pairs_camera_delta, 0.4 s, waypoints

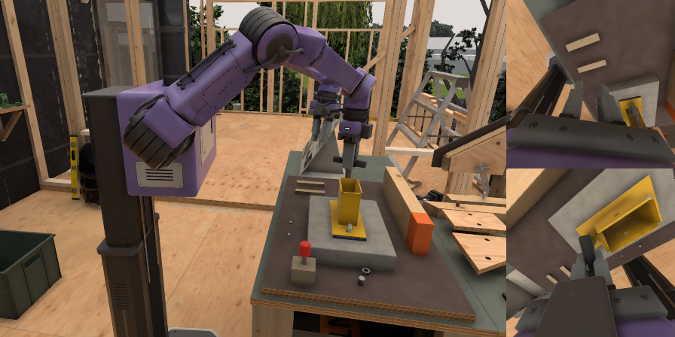R 267 -15 942, -1 94 34, -57 27 -77, 17. L 225 -102 1153, -14 97 20, 76 23 -61, 27. Base. Camera 504, 1 -94 -34

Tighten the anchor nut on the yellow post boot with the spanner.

R: position x=+0 y=-9 z=-4 rotation rx=-0.4 ry=+0.4 rz=+0.0 grip=-17 | L: position x=-1 y=+0 z=+0 rotation rx=+0.0 ry=+0.0 rz=-0.1 | base forward=+0 left=+0 turn_left=+0.0
